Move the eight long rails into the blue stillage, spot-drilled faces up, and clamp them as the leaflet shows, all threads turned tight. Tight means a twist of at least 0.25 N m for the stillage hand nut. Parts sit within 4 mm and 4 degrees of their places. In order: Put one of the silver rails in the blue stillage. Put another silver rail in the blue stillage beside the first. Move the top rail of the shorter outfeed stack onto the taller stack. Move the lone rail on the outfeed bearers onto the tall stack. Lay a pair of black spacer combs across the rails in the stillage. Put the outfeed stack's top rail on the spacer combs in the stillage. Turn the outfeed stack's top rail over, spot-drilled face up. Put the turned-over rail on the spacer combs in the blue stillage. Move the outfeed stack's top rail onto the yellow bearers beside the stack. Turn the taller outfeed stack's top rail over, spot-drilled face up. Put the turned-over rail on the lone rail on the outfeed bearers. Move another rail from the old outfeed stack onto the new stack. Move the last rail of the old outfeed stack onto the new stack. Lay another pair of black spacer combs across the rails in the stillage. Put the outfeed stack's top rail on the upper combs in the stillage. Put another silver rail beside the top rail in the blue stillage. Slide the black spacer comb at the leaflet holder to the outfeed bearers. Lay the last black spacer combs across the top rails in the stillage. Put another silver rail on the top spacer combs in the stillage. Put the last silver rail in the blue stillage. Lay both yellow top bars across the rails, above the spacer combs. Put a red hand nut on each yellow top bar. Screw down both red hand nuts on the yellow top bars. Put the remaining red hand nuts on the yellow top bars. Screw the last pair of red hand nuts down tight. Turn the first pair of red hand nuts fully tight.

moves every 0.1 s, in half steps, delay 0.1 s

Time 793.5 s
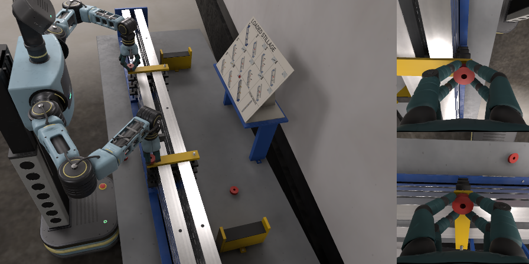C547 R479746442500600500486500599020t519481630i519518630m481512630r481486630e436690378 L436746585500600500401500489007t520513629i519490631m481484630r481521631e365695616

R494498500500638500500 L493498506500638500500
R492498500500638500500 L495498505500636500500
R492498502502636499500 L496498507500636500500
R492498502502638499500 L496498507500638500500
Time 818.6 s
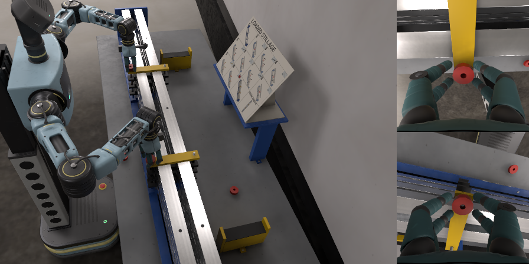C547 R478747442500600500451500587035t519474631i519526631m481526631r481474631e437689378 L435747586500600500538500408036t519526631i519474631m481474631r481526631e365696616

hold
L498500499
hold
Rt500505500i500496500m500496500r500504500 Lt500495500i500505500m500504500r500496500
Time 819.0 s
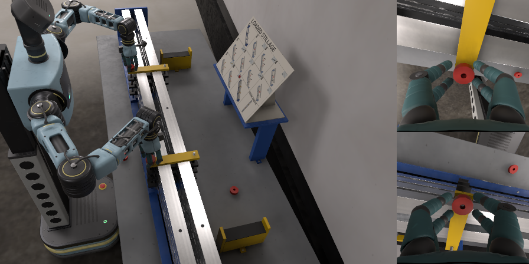C547 R479747442500600500451500587035t519474631i519526631m481526631r481474631e437689378 L435747586500600500546500411036t519526631i519474631m481474631r481526631e364696616

hold
Rt500505500i500496500m500496500r500504500 Lm500504500r500496500
Rt500505500i500496500m500496500r500504500 Lt500496500i500504500m500504500r500496500
Rt500505500i500496500m500496500r500504500 Lt500496500i500504500m500504500r500496500
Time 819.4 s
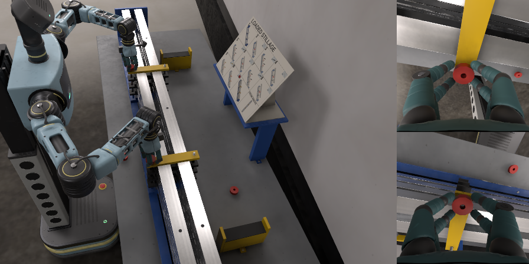C547 R479747442500600500451500587025t519480631i519521631m481521631r481478631e437689378 L435747586500600500546500411025t519520631i519479631m481478631r481522631e364696616

Rt500505500i500496500m500496500r500504500 Lt500496500i500504500m500504500r500496500
Rt499500500i500496500m500496500r500504500 Lt500501500i500504500m500504500r500496500
Ri500496501m500496501r500504501 Lt500501500i500504500m500504500r500496500
Rt500501499i500501500m500501500r500499500 Li500504500m500504500r500501500
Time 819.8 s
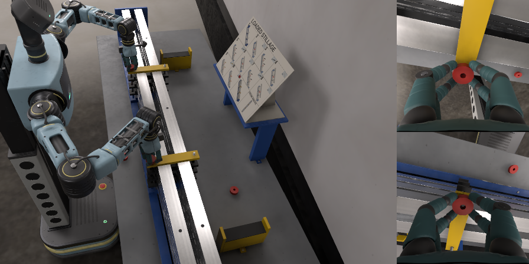C547 R479747442500600500451500587019t518482631i519518631m481518631r481482631e437689378 L435747586500600500546500411020t519519631i519483631m481482631r481519631e365696616

Rt500507498i500494498m500494498r500506498 Li500505500m500499500
Rt500512496i500487494m500487494r500515494 Lt500497499i500504498m500504498r500495498
Rt500512496i500484494m500484494r500517494 Lt500492498i500510496m500511496r500486496
R496498501500506500500t500508497i500488496m500489496r500512496 L498500499500508500500t500491497i500512495m500514495r500484495
R496498501502542499500 L498498501500546500500i500512495r500486495
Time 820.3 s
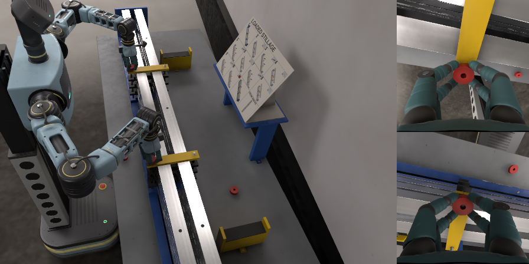C547 R479747442500600500451500587014t519485630i519516630m481516630r481484630e437690378 L435747586500600500545500411015t519517631i519486631m481484630r481517630e364696616

R496498501502584499500i500488495m500489496r500512495 L498498501500590500500
R498498501502616499500t499509497i500487495m500488495r500513495 L498498501500624500500r500488496
R498498501500628500500m500487495r500514494e501496502 L498498501500638500500t500492497i500514494m500514495r500486495
R498498501500632500500t500511496i500485494m500485494r500516493 L498498501500644500500t500491497i500516493m500515494r500484494
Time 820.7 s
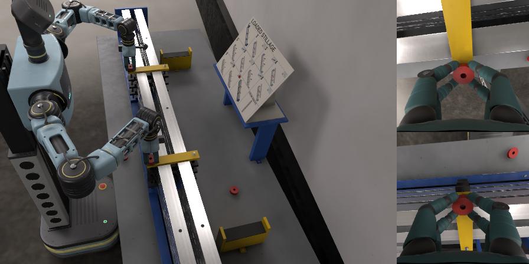C547 R479747442500600500495500600014t519485630i519516630m481516630r481484630e436690378 L435747586500600500498500400014t519516630i519486630m481485630r481517630e365696616

R498498501500634500500i500484493m500484493r500517493 L498498501500646500500t499490496i500517492m500517493r500482493
R498498501500634500500 L498498499500646500500i500517492
R496498501502634499500m500484493 L496498501500644500500m500516493
R496498501502634499500e500496500 L496498501500644500500e501492502
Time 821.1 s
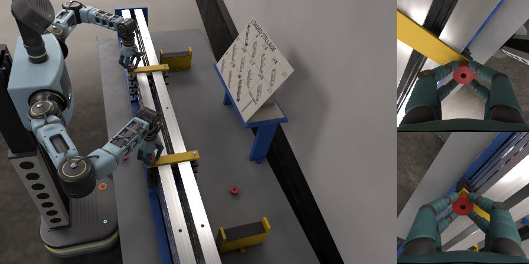C547 R479747442500600500565500576013t519486630i519515630m481515630r481484630e437690378 L435747586500600500425500434013t519516630i519486630m481486630r481517630e365696616

R496498501502634499500 L496498501500644500500
R496498501500634500500 L496498501500646500500
R496498501500634500500 L496498501500646500500
R496498501500634500500 L497498503500646500500
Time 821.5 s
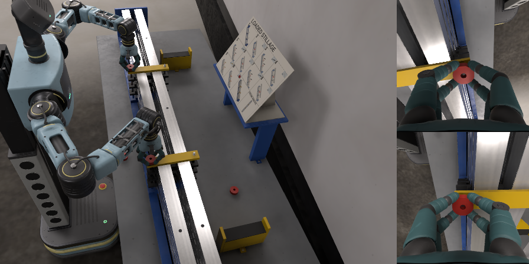C547 R479747442500600500600500509013t520486630i519515630m481515630r481484630e437689378 L435747586500600500401500511013t519516630i519486630m481486630r481516630e365696616

R496498501500636500500 L497498503500644500500
R496498501500636500500 L497498503500644500500
R496498501500634500500e501496502 L497498503500644500500
R496498501500634500500 L497498505500646500500
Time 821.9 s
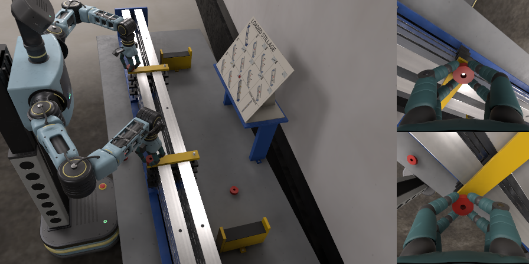C547 R479747442500600500577500437013t520486630i519516630m481515630r481484630e437690378 L435747585500600500441500581013t519516630i519486630m481486630r481516630e364696616

R496498501500634500500 L497498505500646500500
R496498501499634498500 L497498505502644499500
R496498501499628498500 L499498504502644499500
R496498501500592500500 L499498504502644499500
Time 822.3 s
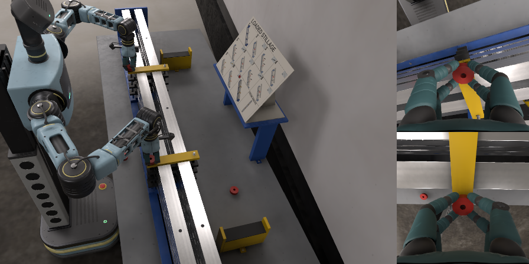C547 R479747442500600500512500401013t520486630i519515630m481515630r481484630e437690378 L435747586500600500520500598013t519515630i519486630m481485630r481516630e364696616

R496498501500550500500 L499498502500646500500
L499498502500646500500
L499498502502644499500
L499498502502644499500
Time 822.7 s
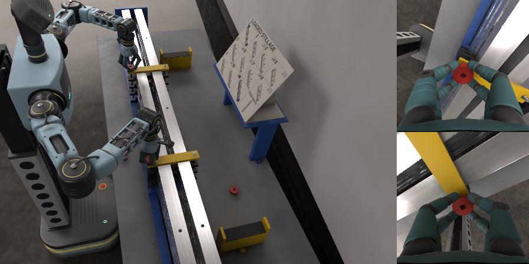C547 R479747442500600500481500402013t520486630i519516630m481515630r481485630e436690378 L435747586500600499586500552013t519515630i519486630m481485630r481516630e364696616

R496498501500500500500 L499498502502636499500e504494501
L501498502500600500500
hold
Rt499510496r501517492
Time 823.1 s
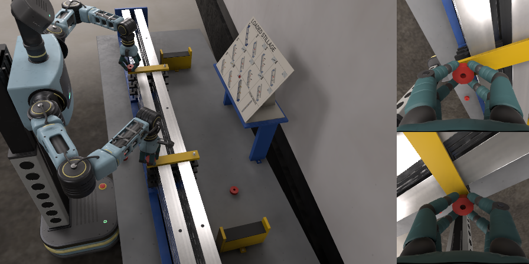C547 R479747442500600500481500402013t520486630i519516630m481515630r481485630e436690378 L435747586499600500599500484013t519515630i519486630m481485630r481516630e365695616

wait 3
Rt499505498i500492497m500492497r500509497 Lt500496499i500509497m500509497r500491497
Rt501500500i500499500m500499500r500499500 Lt500500501i500501500m500501500r500501500
Rt500498500i500502500m500502500r500498500 Lt500502500i500498500m500498500r500502500
Rt500496500i500504500m500504500r500496500 Lt500504500i500496500m500496500r500504500
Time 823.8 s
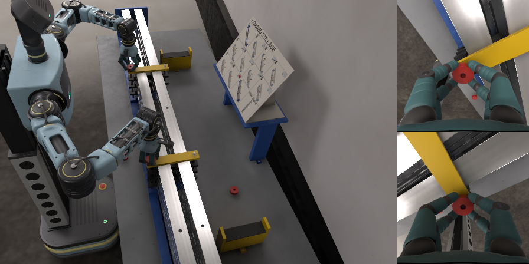C547 R479747442500600500481500402016t520485631i519517631m481517630r481483630e436690378 L435747586500600500598500479017t519516631i519484631m481483631r481518631e365695616

Rt499488500i500511500m500511500r500490500 Lt500511500i500488500m500489500r500510500
Rt499486500i500512500m500513500r500488500 Lt500513501i500484500m500484500r500515500
Rt499490500i500508500m500508500r500492500 Li500487500r500511501
Rt499497500i500503500 Li500494500m500494500r500505500
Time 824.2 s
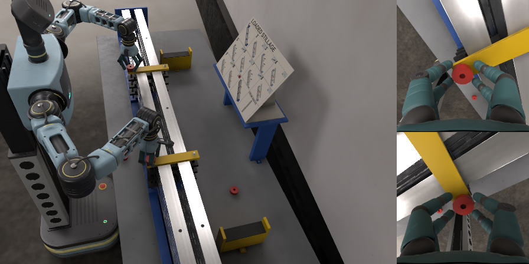C547 R478747442500600500481500402040t519471631i519528631m481528630r481472630e436690378 L435747586500600500598500480043t519529631i519470631m481470631r481530631e365695616

Li500499500m500499500
Rm500500501r500500501 Lm500501500
R499482498500494500500 L498486492500498500500
R499454496500484500500 L500460477500492500500
R501442489500468500500e496484499 L502454449500478500500
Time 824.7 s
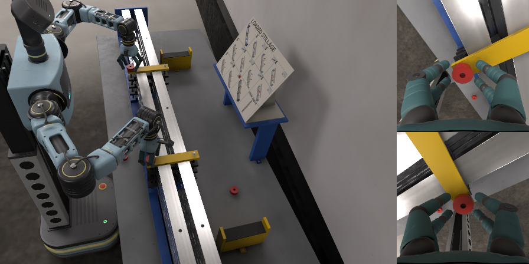C547 R479744442500600500484500401040t518472631i519529631m481529631r481472631e436689378 L435745585500600500598500481046t519530631i519469631m481469631r481531631e365695616

R502456485500450500500e493484496 L507472415500462500500
R503478481500436500500 L512500387500450500500
R505490480500428500500 L515516371500444500500
R507494479500426500500 L514522367500442500500
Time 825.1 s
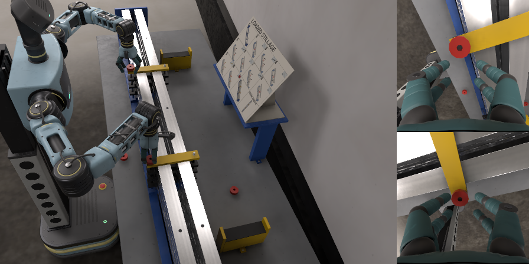C547 R479739440500600500516500401040t518472631i519529631m481529631r481472631e435688377 L437743569500600501600500506046t519530631i519469631m481469631r481531631e377698615

R505494480500424500500 L514524365499440498500e605528466
R504496478500424500500 L512524366499440498500e606526457
R502496479500424500500 L512524366498440499500e609526444
R502496479499424498500 L512524366498440499500e608526434
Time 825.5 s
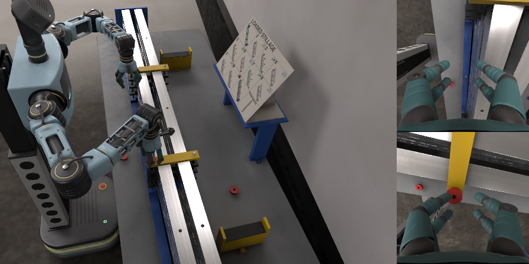C547 R480738436500600500556500417040t518472631i519529631m481529631r481472631e433688376 L440747547500600501592499539046t519530631i519469631m481469631r481531631e395702608

R503494481499424498500 L512524368498440499500e603530423
R505494480498424499500 L511526368498440499500e596530415
R505494480498424501500 L507530369498440501500
R503494482498424501500 L500536369498438501500
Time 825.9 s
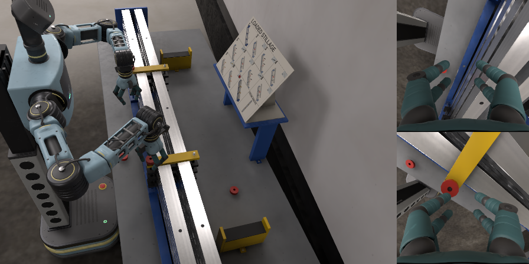C547 R481737433501600500586500449040t518472631i519529631m481529631r481472631e431688375 L442751525500600501574499568046t519530631i519469631m481469631r481531631e412707594

R503494482500426500500 L495540371498438499500
R503494481500426500500 L487548375498438499500
R503496481500424500500 L483558380498436499500
R503496482500426500500 L480572393498434499500
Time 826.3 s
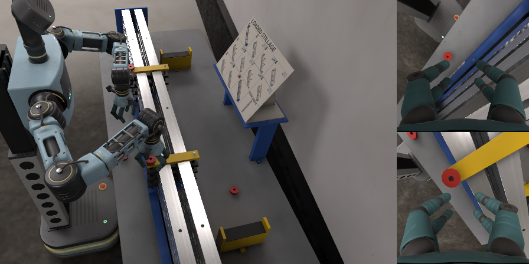C547 R482737429500600500599500490040t518472631i519529631m481529631r481472631e430689374 L441759504499600501545500589046t519530631i519469631m481469631r481531631e422714577

R503496482500426500500 L481586412499432498500
R503494487500440500500 L485602433499430498500
R500496492499460498500 L490616457498428499500
L493624477497428497500
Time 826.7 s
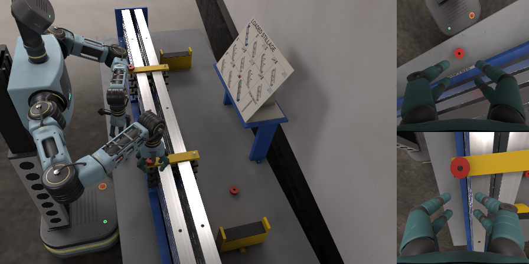C547 R483736427500600501597500526040t518472631i519529631m481529631r481472631e429689373 L438774491499600501507499600046t519530631i519469631m481469631r481531631e422723565

R498498501 L495628491497432497500
R499498502498498501500 L496608499499444498500
L497572503499464498500
L497536505499482498500
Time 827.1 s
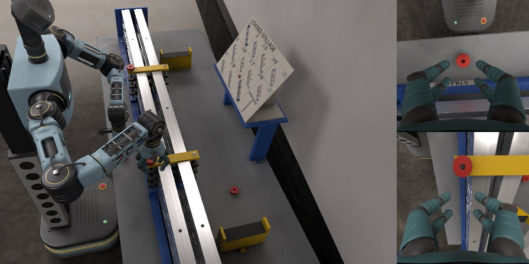C547 R483736427500600500596500529040t518472631i519529631m481529631r481472631e429689373 L438792489500600501474499597046t519530631i519469631m481469631r481531631e417732562

hold
R496498501
L499502502
hold
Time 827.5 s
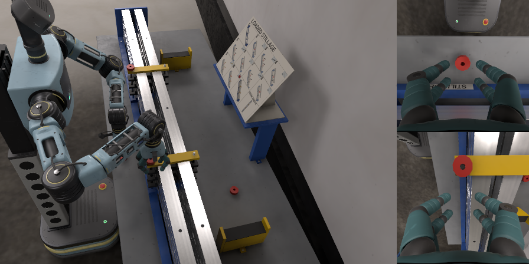C547 R483736426500600500596500529040t518472631i519529631m481529631r481472631e429689373 L438794489500600500472500596046t519530631i519469631m481469631r481531631e416733562

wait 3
L499498502
R497498503
L499498504
hold
hold
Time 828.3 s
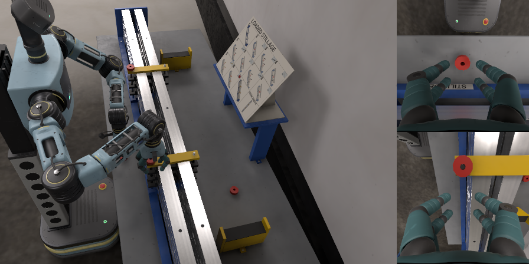C547 R483736427500600500596500529040t518472631i519529631m481529631r481472631e429689373 L438794490500600500472500596046t519530631i519469631m481469631r481531631e416733563

hold
L499524502500498500500
L499546502
L499560502
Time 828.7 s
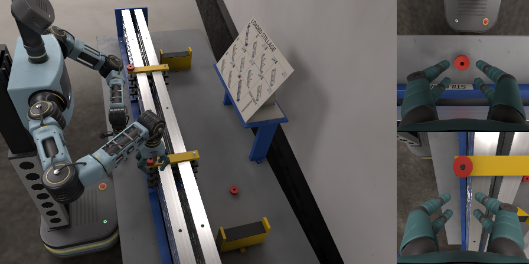C547 R483736427500600500596500529040t518472631i519529631m481529631r481472631e429689373 L438797490500600500471500596046t519530631i519469631m481469631r481531631e416734562

L499556502
L501548502
L498540501
L498526501
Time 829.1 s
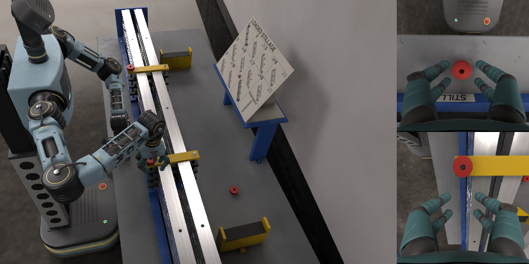C547 R483736427500600500596500529040t518472631i519529631m481529631r481472631e429689373 L439806490500600501471499596046t519530631i519469631m481469631r481531631e414736561

hold
hold
hold
hold
Lt499495500i500505500m500505500r500495500
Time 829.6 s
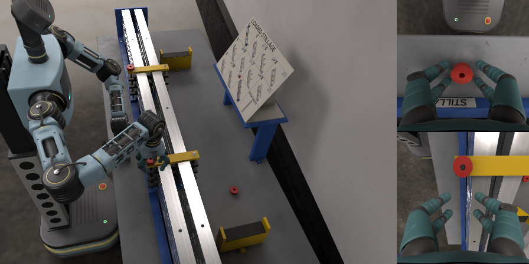C547 R483736427500600500596500529040t518472631i519529631m481529631r481472631e429689374 L439808490500600500471500596046t519530631i519469631m481469631r481531631e414737560

hold
Lt500495500i500505500m500505500r500495500
Lt500495500i500505500m500505500r500495500
Lt500495500i500505500m500505500r500495500
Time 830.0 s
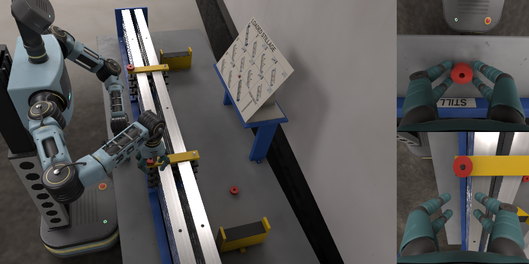C547 R483736427500600500596500529040t518472631i519529631m481529631r481472631e429689374 L439808490500600500471500596034t519524631i519474631m481474631r481525631e414737560

Lt500495500i500505500m500505500r500495500
Lt500495500i500505500m500505500r500495500
Lt500495500i500505500m500505500r500495500
Lt500495500i500505500m500505500r500496500
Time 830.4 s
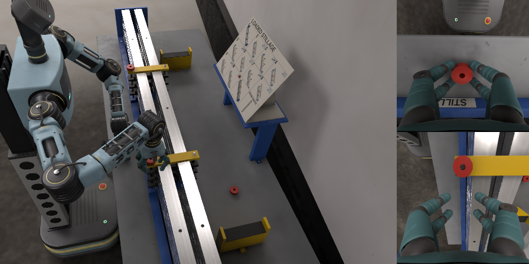C547 R483736427500600500596500529040t518472631i519529631m481529631r481472631e429689374 L439808490500600500471500596022t519518631i519480631m481480631r481519631e414737560

Lt500497500i500505500m500505500r500496500
Lt500500499i500501500m500499500r500498500
Lt500495498i500508498m500507498r500493498
Lt500489496i500515494m500515494r500486495
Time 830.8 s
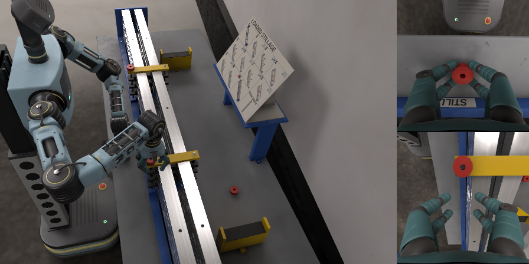C547 R483736427500600500596500529040t518472631i519529631m481529631r481472631e429689374 L439808490500600500471500596018t519517631i519482631m481481631r481517631e414737560

Lt500486495i500520491m500521491r500481492
Lm500518492
Lt499494498i500512495m500511496r500488495
L499484502
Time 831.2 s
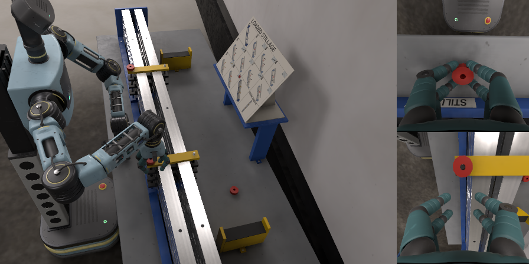C547 R483736427500600500596500529040t518472631i519529631m481529631r481472631e429689374 L439808490500600500471500596012t519513630i519485630m481485630r481516631e414737560

L499458502
L492434517500494500500e510478528
L485422544500482500500t500493497i500513495r500487495e503474553
L478420575500470500500t500492497i500515494m500513495r500485494
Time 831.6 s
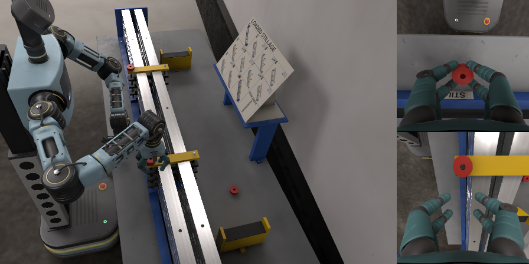C547 R483736427500600500596500529040t518472631i519529631m481529631r481472631e429689373 L438799492500600500468500595013t519513630i519484630m481485630r481516630e414734565

L471422597500458500500t499491497i500517493m500515494r500483493
L469424611500452500500t499491496i500518492m500516493r500482492
L466424616501450502500
L467426617501450502500
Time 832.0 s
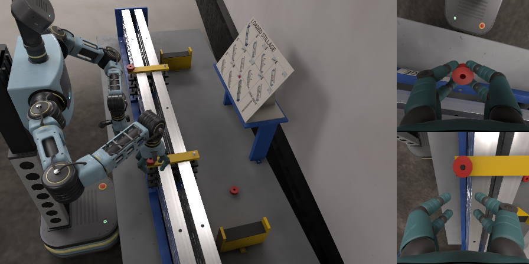C547 R483736427500600500596500529040t518472631i519529631m481529631r481472631e429689373 L433787509501600499445501584012t519512630i519485630m481486630r481515630e408731582

L467426617502450501500
L467426617502450501500
L467426619502450501500
L467426619502450501500
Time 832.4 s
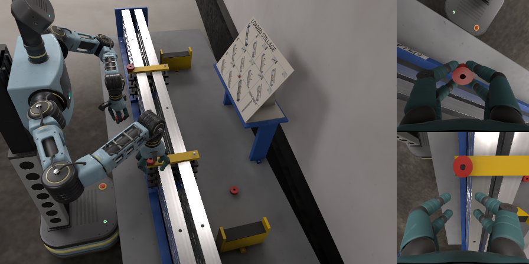C547 R483736427500600500596500529040t518472631i519529631m481529631r481472631e429689373 L428774528501600499424501565011t519512629i519485630m481486630r481515630e397724598

L470428621502448501500
L470430623502448501500
L472432622501448502500
L475432624501448502500t499492497m501514494
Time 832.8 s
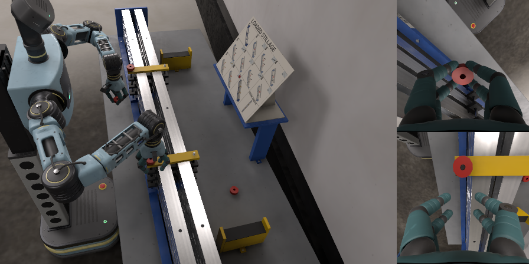C547 R483736427500600500596500529040t518472631i519529631m481529631r481472631e429689373 L424763548501600500409501541011t519512629i519485630m481486630r481515630e380713611

L477432623501448502500
L477432625502448501500
L479432624502448501500
L477434625502448499500
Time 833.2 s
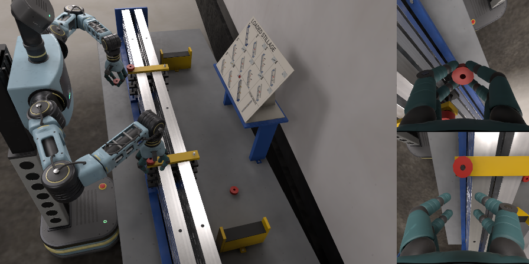C547 R483736427500600500596500529040t518472631i519529631m481529631r481472631e429689373 L421751568500600500401500512011t519512629i519485630m481486629r481515630e361698616

L479434624500448500500
L478434622500448500500
L480436620500450500500t499494498i501515494m501512496r501484493e430458480
L482448599501460502500t499493498i501517493m501513495r501482492
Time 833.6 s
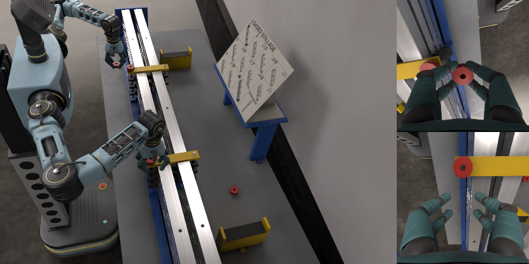C547 R483736427500600500596500529040t518472631i519529631m481529631r481472631e429689373 L418741588501600499401500483011t519512629i519485630m481486630r481515630e345686613

L487466564502474501500m501513495r501482492
L492482531502486501500t500493497m501513494
Lr501482492
Lt500497499i501512496m501507498r501488495
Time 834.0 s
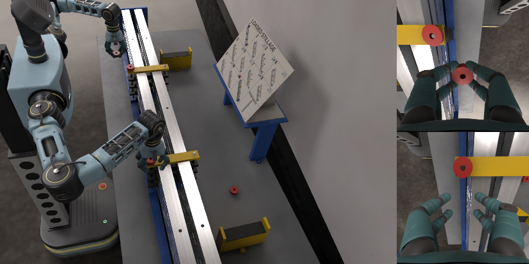C547 R483736427500600500596500529040t518472631i519529631m481529631r481472631e429689374 L416736597500600500404500471010t519511630i519485630m481487629r481515630e341685612

Li501512496m501507498r501487495
Li501513495m501507498r501487495
Lt499497499i501513495m501507497r501486494
Li501513495m501507497r501486494
Li501513495m501507498r501486494
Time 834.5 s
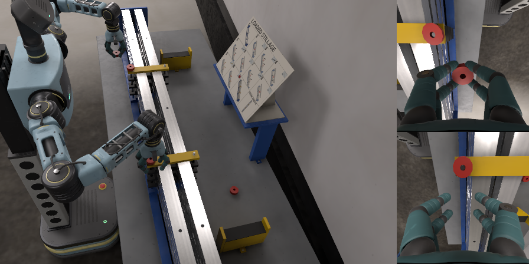C547 R483736427500600500596500529040t518472631i519529631m481529631r481472631e429689374 L416736597500600500404500471011t519512630i519485631m481486630r481515630e341685612

Li501513495r501486494
Li501513495m501508497r501486494
Li501513495m501508497r501486494
L497498497i501512495m501509497r501486494
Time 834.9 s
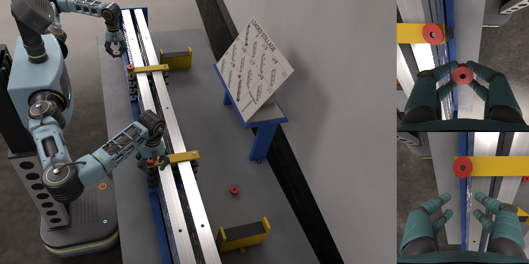C547 R483736427500600500596500529040t518472631i519529631m481529631r481472631e429689374 L416736597500600500404500471012t519513630i519485630m481485630r481515630e341685612

hold
hold
hold
L500500500i501512495m501510496r501487494
B506500500
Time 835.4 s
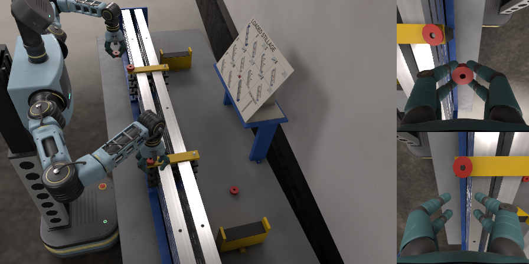C547 R483736427500600500596500529040t518472631i519529631m481529631r481472631e429689374 L416736597500600500404500471013t519514630i519485630m481485631r481515630e341685612

B516500500
B528500500
L507502502 B538500500
B547500500
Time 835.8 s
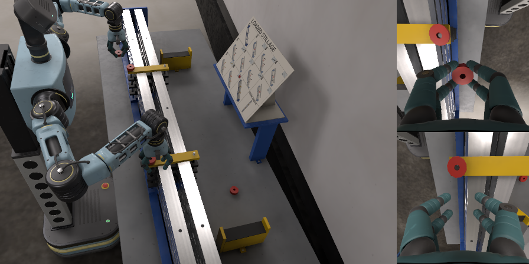C547 R490736429501600500596499529040t518472631i519529631m481529631r481472631e439689376 L423736599500600500404501471013t519514630i519485630m481485630r481515630e351685615

B553500500
B556500500
B557500500
Li501512495m501510496r501487495 B555500500
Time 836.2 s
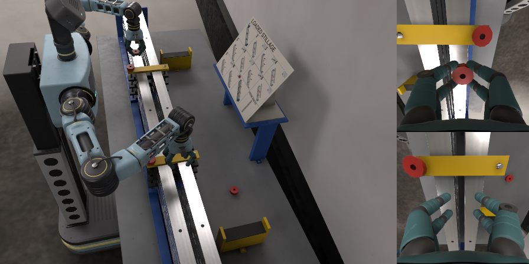C547 R512736435500600500596500529040t518472631i519529631m481529631r481472631e461689383 L445736605500600500404500471013t519514630i519485630m481485630r481515630e373685621

Li501512495m501510496r501487495 B551500500
Li501512495m501510496r501487495 B545500500
Li501512495m501510496r501487494 B536500500
Li501512495m501510497r501487495 B526500500
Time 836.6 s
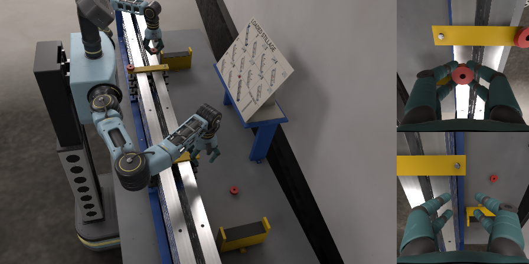C547 R532736441500600500596500529040t518472631i519529631m481529631r481472631e479689388 L466736611500600500404500471013t519514630i519485630m481485630r481515630e391685626

Li501512495m501510497r501487495 B514500500
Li501512495m501510497r501487495
Li501512495m501510496r501487495
Li501512495m502510496r501487495
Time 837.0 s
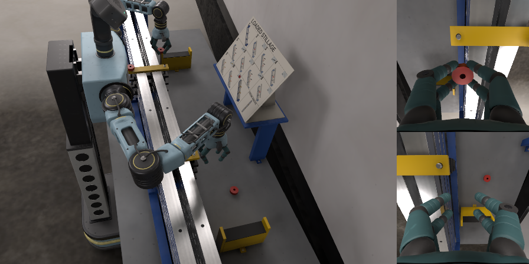C547 R537736442500600500596500529040t518472631i519529631m481529631r481472631e482689389 L470736612500600500404500471013t519514630i519485630m481485630r481515630e394685627

Li502512495m502510496r502487495
Li502512495m502510497r502487495
Li502512495m502510497r502487495
Li502512495m502510497r502487495
